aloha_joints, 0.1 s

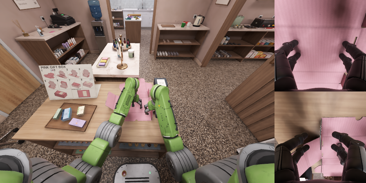R joints -12 -30 85 67 119 147 42, 466 -122 71, 17 0 -98, -1 100 0, 58, tips 19 -37 147, 18 37 147, -18 37 147, -18 -38 147. L joints -20 10 59 39 128 137 59, 551 23 17, 1 0 -100, 0 100 0, 107, tips 18 62 147, 18 -62 146, -18 -61 147, -18 61 147. Torso joints 614. Base. Camera 109 -2 662, 69 -1 -73, -2 -100 0
[-0.357, 0.174, 1.030, 0.680, 2.236, 2.387, 1.030, 0.85, 0.018, 0.062, 0.147, 0.018, -0.062, 0.146, -0.018, -0.061, 0.147, -0.018, 0.061, 0.147, -0.217, -0.530, 1.481, 1.176, 2.071, 2.559, 0.728, 0.46, 0.019, -0.037, 0.147, 0.018, 0.037, 0.147, -0.018, 0.037, 0.147, -0.018, -0.038, 0.147, 0.614, 0.000, 0.000, 0.000]

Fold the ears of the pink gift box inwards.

[-0.364, 0.185, 1.004, 0.663, 2.225, 2.373, 1.041, 0.72, 0.018, 0.061, 0.146, 0.018, -0.053, 0.148, -0.018, -0.066, 0.146, -0.018, 0.059, 0.146, -0.216, -0.519, 1.467, 1.176, 2.079, 2.550, 0.733, 0.47, 0.019, -0.037, 0.147, 0.018, 0.037, 0.147, -0.018, 0.037, 0.147, -0.018, -0.038, 0.147, 0.614, 0.000, 0.000, 0.000]
